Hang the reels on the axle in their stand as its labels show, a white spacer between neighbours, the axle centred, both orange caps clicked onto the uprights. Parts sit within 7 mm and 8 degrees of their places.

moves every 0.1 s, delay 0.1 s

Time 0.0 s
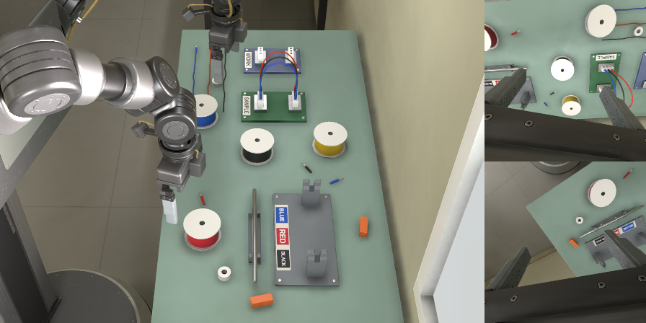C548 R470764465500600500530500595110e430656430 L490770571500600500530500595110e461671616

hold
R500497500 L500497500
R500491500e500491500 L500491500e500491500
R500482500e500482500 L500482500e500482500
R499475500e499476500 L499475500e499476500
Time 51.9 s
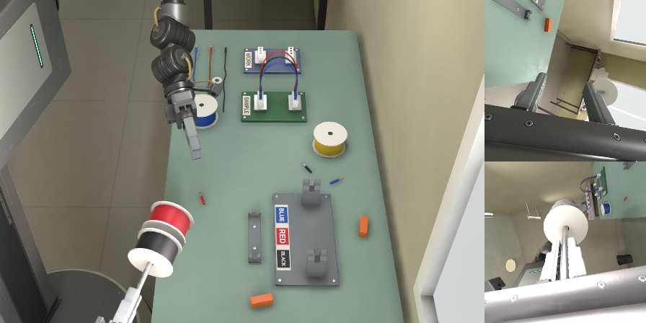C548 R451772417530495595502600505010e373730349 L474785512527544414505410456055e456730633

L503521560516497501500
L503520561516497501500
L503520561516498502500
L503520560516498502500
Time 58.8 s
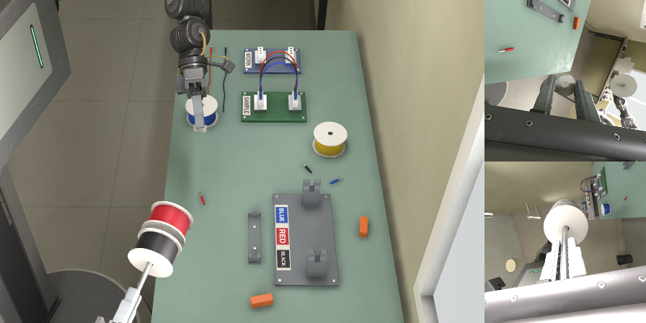C548 R451772417530495595502600505010e373730349 L475788535511558420503419442028e448719642

L495481441485504500500
L496481442485504500500
L496481441485504501500e526530464
L496481441485504501500e525529460
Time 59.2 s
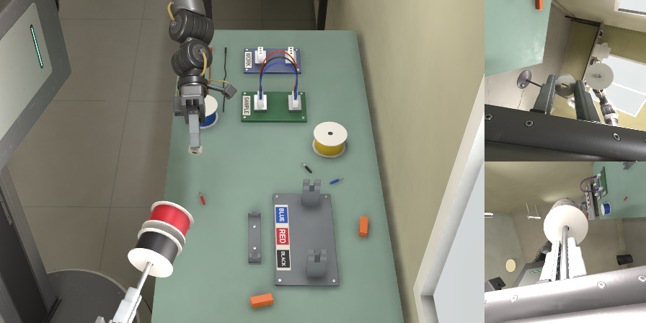C548 R451772417530495595502600505010e373730349 L473779508505538408500408462028e458732631

L496481442486504500500
L494483443486504500500
L491485444486504500500
L490490452487503500500
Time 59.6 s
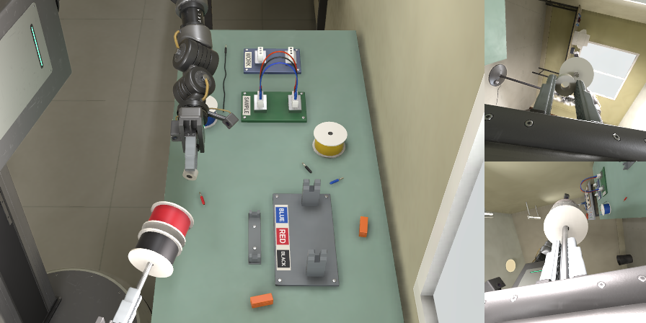C548 R451772417530495595502600505010e373730349 L472772484499519402499402481028e468744614

L491494464490502500500
L493499481
L497499493498501500500
hold
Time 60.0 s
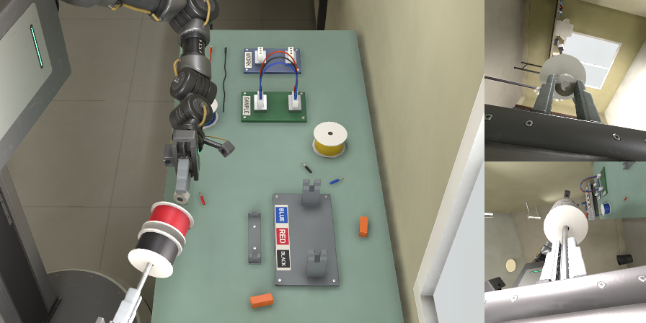C548 R451772417530495595502600505010e373730349 L469769469495505400498400495028e469754601

hold
hold
hold
L499500501
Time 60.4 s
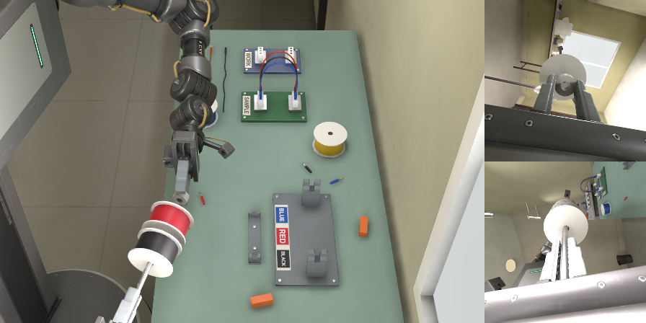C548 R451772417530495595502600505010e373730349 L469769469495505400499400495028e470754600

hold
hold
hold
hold
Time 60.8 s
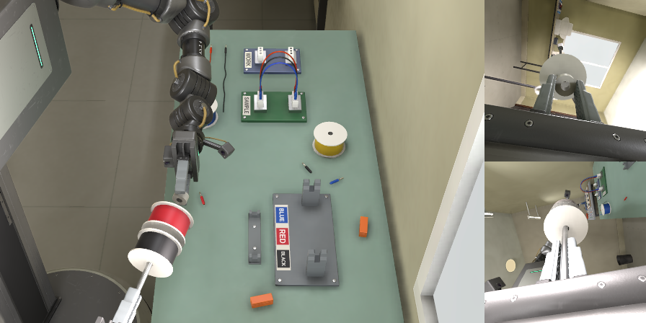C548 R451772417530495595502600505010e373730349 L468769469495505400498400495028e470754601

L496500493
L494500486500499500500
L493500483
L495500484e504505485
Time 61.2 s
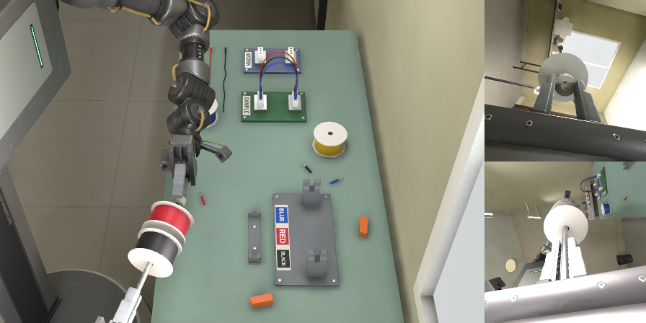C548 R451772417530495595502600505010e373730349 L467770466495505400499400495028e470756598

L495500484e505504484
L494501483
L495501485
L496500489
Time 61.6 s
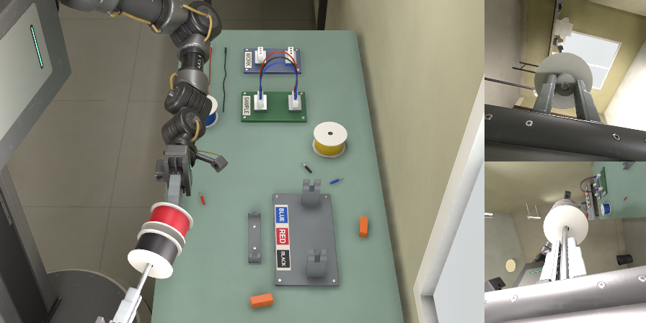C548 R451772417530495595502600505010e373730348 L465770459496505400499400495028e471758592

hold
hold
hold
hold
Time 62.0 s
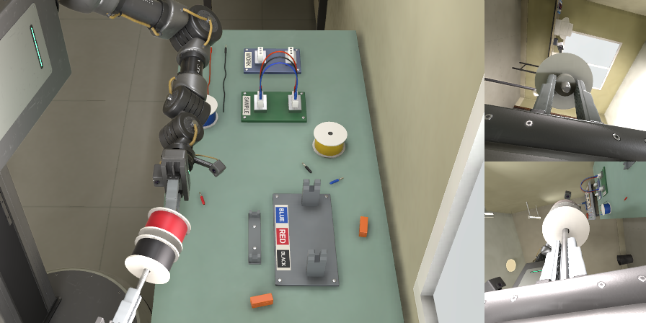C548 R451772417530495595502600505010e373730349 L464770456496505400499400495028e471759589

L499500500
L499500500500500500522
hold
hold
hold
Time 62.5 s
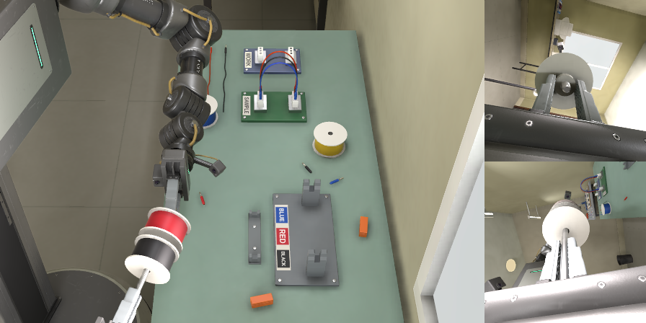C548 R451772417530495595502600505010e373730349 L464770456496505400499400495036e471759589

hold
hold
L502499508
L507498522
L510501539502501499540
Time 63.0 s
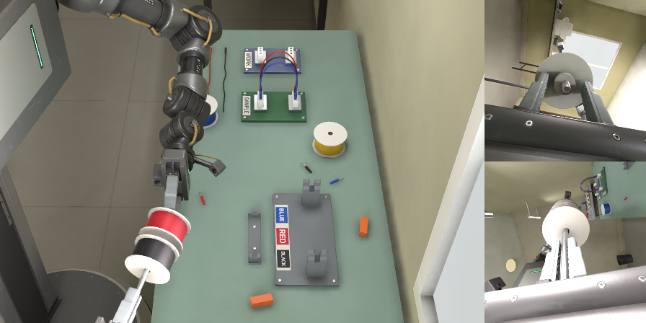C548 R451772417530495595502600505010e373730349 L465770457496505400499400495050e471759590

L509506551506501497540
L506513556510502495540
L503519557514502493540e494464546
L501522556517502492533
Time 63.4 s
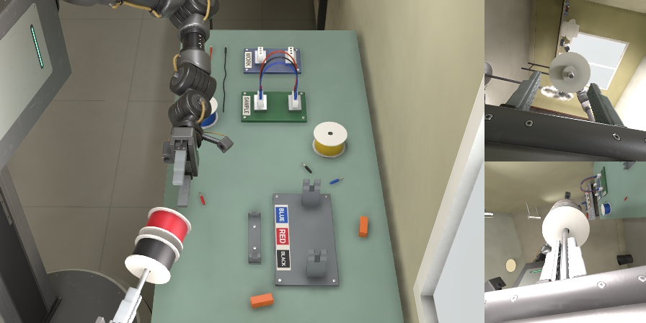C548 R451772417530495595502600505010e373730349 L468772475495513401495401488077e469750606

L501523556518503492500
L501523557518503492500
L501523557518503492500
L500523558519502492500
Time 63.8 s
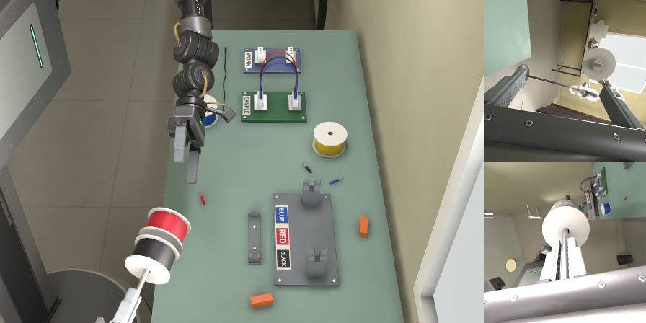C548 R451772417530495595502600505010e373730349 L469781498495536407484408465110e465736623

L501523558519502492500
L501523559518503492500
L502523559518503492500
L502523558518503492500
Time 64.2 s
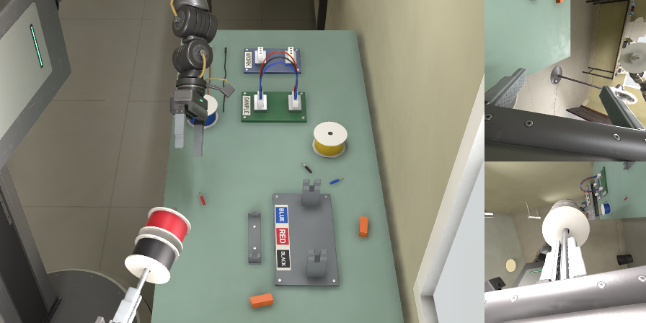C548 R451772417530495595502600505010e373730349 L469789519497556417474420446110e457725634

L502523559519502492500
L502522559518502492500
L502521559518502492500
L502521559518503492500
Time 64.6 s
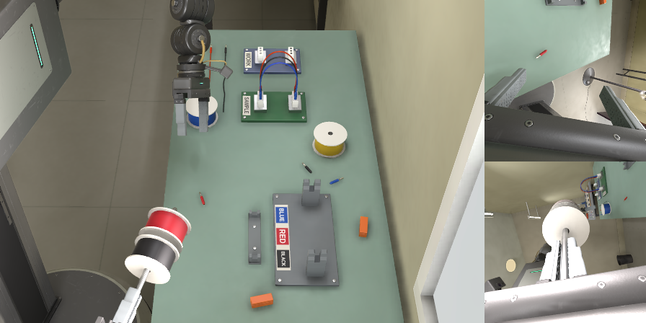C548 R451772417530495595502600505010e373730349 L470800545503577436463442428110e449718642

L502521559518503492500
L502521559518502492500
L502521560518502492500
L502520559518502492500
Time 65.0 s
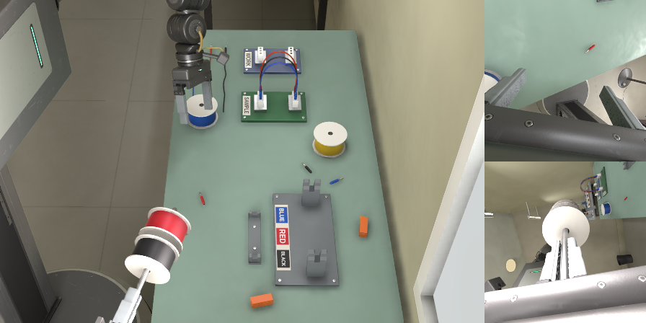C548 R451772417530495595502600505010e373730349 L471808569510590457455466418110e441712647

L503519559518502492500
L503517553517502493500
L502514545514501494500
L501509530509501496500
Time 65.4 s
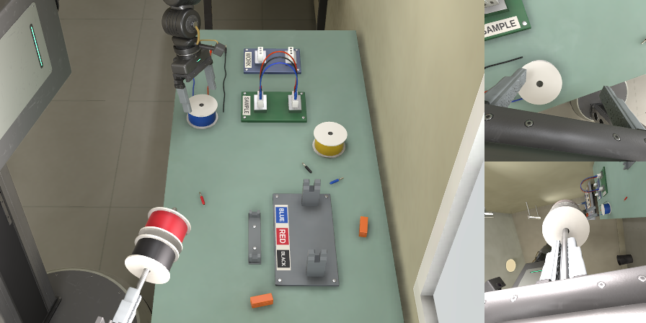C548 R451772417530495595502600505010e373730349 L472816592519596479450491414110e436709650

L500504514
L500501504
hold
hold
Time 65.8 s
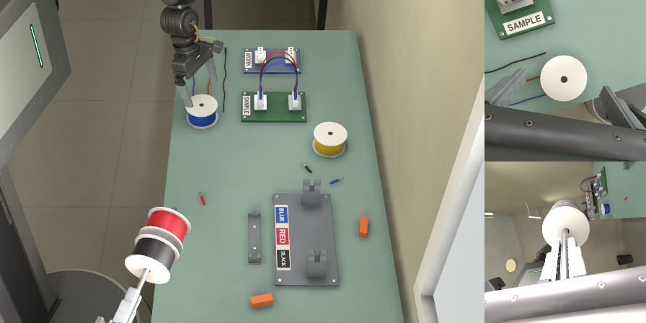C548 R451772417530495595502600505010e373730349 L472818600522597487449500414110e435708651

L501513498
L502527497
L501536498501500500500
L501535499e515520491
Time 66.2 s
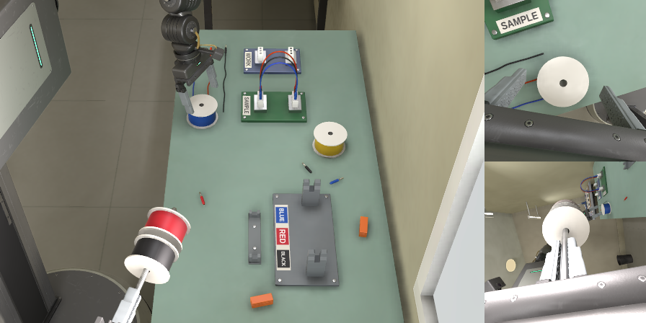C548 R451772417530495595502600505010e373730349 L473825599522597487449500414110e437712649

L500529500e514516491
L500520500
L499511500
hold
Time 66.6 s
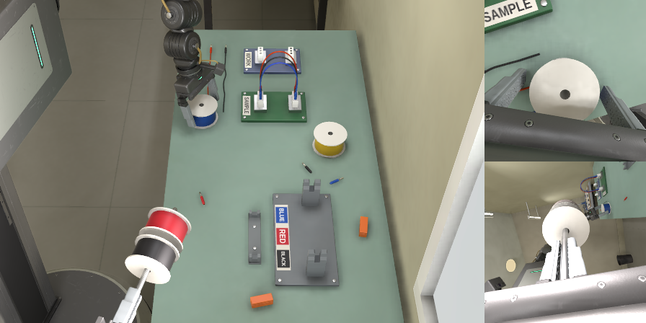C548 R451772417530495595502600505010e373730349 L473835599522597487449500414110e442719646

hold
L500499501500500499460
L500499501500500499460
L499499500500500500460
L499500500500500500460
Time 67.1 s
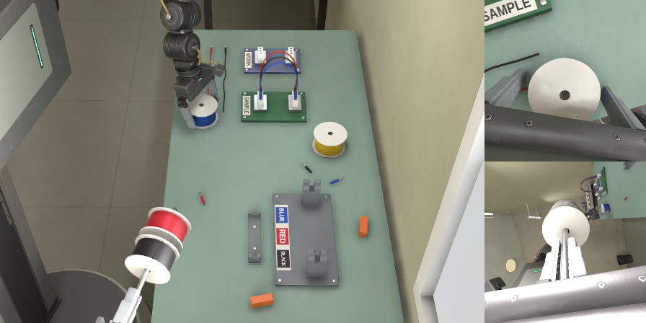C548 R451772417530495595502600505010e373730349 L473836599523597487449501414109e442719646

L500500500500500500460
L500500500500500500490
L500500500500500500490
L500500500500500500490
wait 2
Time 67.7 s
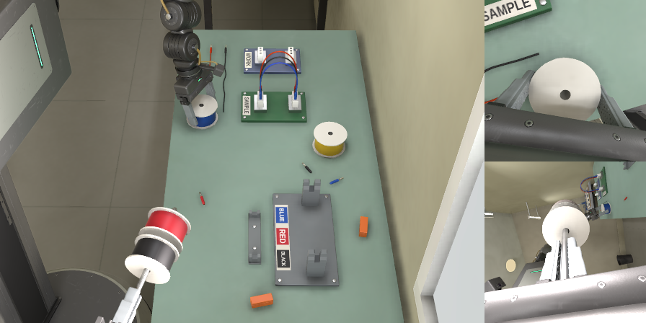C548 R451772417530495595502600505010e373730349 L473836599523597488449501414087e443719645

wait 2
L499484500
L499466500499500500500
L498451495494499502500
L495446489488498505500
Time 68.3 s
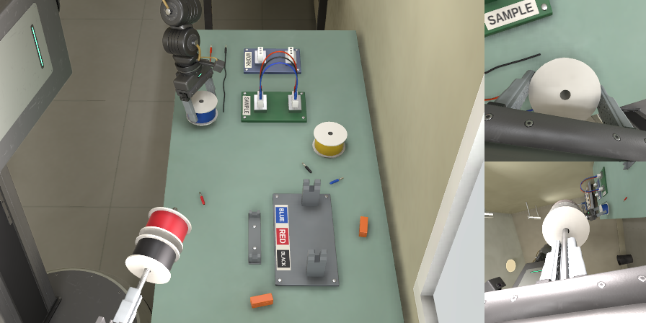C548 R452772417530495595502600505010e373730349 L473830599523597487449501414087e440716647

L495449476484498508500
L497457463482498509500
L499467451481498509500
L500473443481498508500
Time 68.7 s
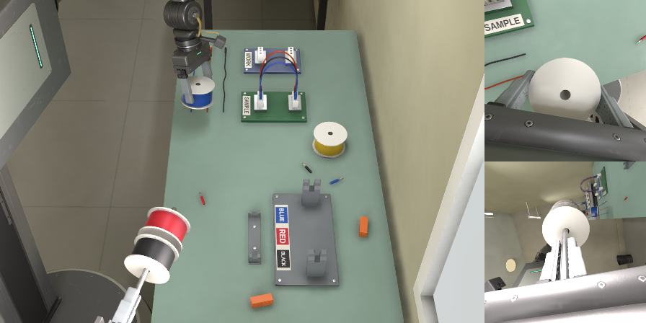C548 R451771417530495595502600505010e373730349 L472812593516595472452483414087e433706651

L500477440482498508500
L499477437482498508500
L500478438482498508500
L500478439483498507500
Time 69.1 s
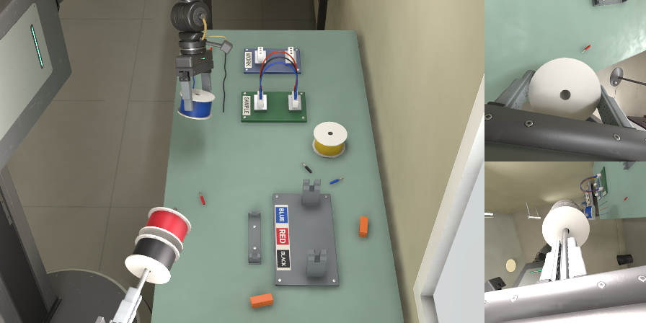C548 R451772417530495595502600505010e373730349 L472801567506585447459454422087e439709649

L500478440483498507500e524514485
L500478439482498508500e525516483
L501477440482497508500e525517481
L501477440482497508500e525519479
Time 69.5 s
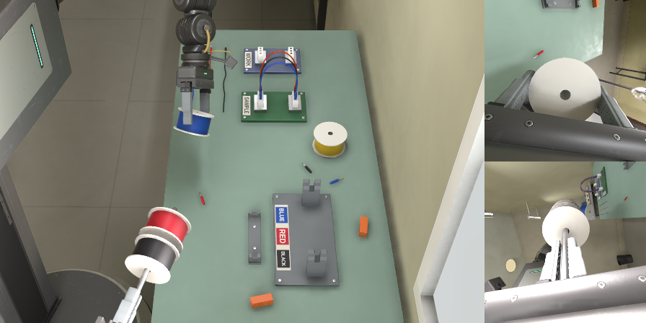C548 R451771417530495595502600505010e373730349 L472792542499570428467432434087e449715643

L501477440483498507500
L501477441483498507500
L501477441482498507500
L501476441482497508500
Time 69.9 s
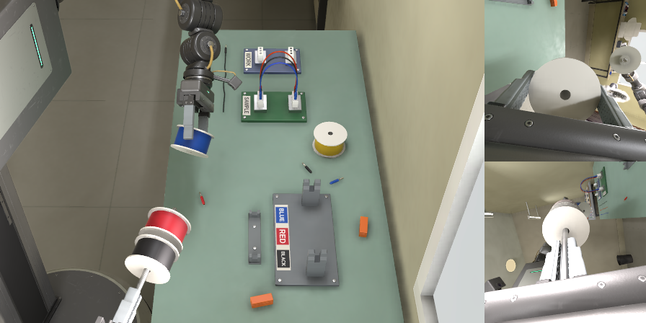C548 R451772417530495595502600505010e373730349 L473784518495551414477416452087e459724634

L501477442482497508500
L502477442483497507500
L499479441482498507500e517533459
L497481443483498507500
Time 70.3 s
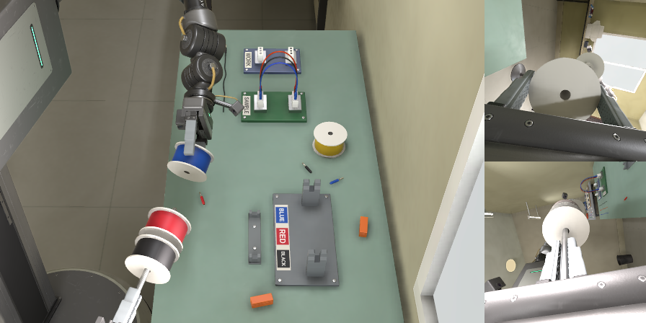C548 R451772417530495595502600505010e373730349 L473776497494531405487405470087e467736620

L494488451485498507500
L493493463488497505500
L495498480
hold
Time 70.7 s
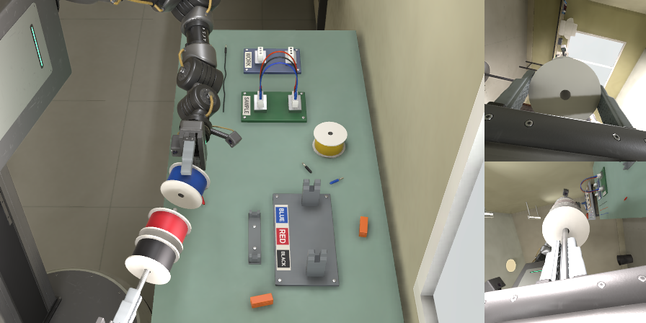C548 R452772417530495595502600505010e373730349 L472769474494507400498400493087e470749605

L500499501499500500500
hold
hold
L499500500
